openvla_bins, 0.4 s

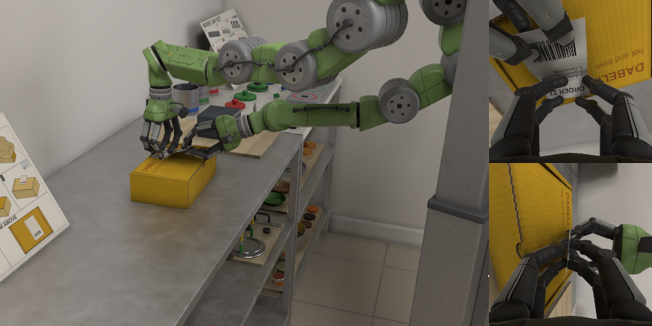R -151 -46 1639, -94 30 19, -34 -90 -28, 0, tips 18 -7 146, 18 4 146, -18 0 142, -18 -11 148. L -224 -36 1667, -3 92 39, -60 30 -75, 20, tips 19 25 147, 18 -12 142, -18 -18 145, -18 16 144. Base. Camera 720, 3 -92 -39

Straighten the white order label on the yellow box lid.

129 126 128 127 120 125 0 128 128 128 128 128 128 128 128 128 128 128 128 128 116 124 128 128 128 60 128 128 128 128 127 128 128 128 128 128 128 128 128 128 128
